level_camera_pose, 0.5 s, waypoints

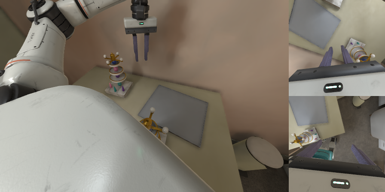R 308 89 -24, 0 100 0, 71 0 -70, 128. L -16 247 481, 0 100 0, -98 0 -19, 36. Base. Head 45 49. Camera 563, 0 75 66, 100 0 0
R577522244500600500571500430128 L496562370500600500402500481036 B500500500 E500500

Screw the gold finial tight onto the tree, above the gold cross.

done
